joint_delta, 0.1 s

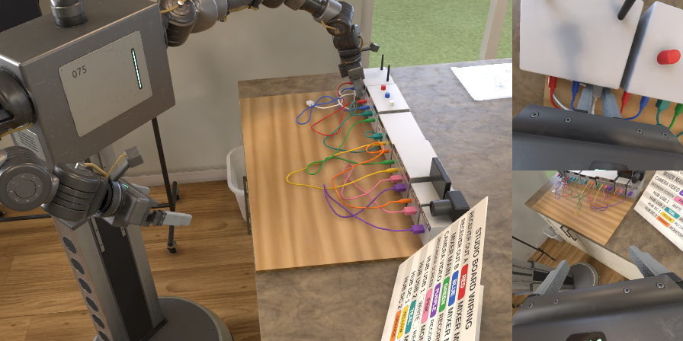R joints -49 131 42 129 -13 18 88, 432 -144 358, 5 75 -66, 100 -6 0, 110. L joints 54 89 -99 57 -36 17 -66, 267 854 66, 18 17 -97, 69 -73 0, 17. Torso joints 916. Base. Camera 1078 -602 1028, -53 59 -62, 77 63 -6

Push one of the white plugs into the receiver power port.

R500500500499500500500500 L495511498525522487514490 B500500500
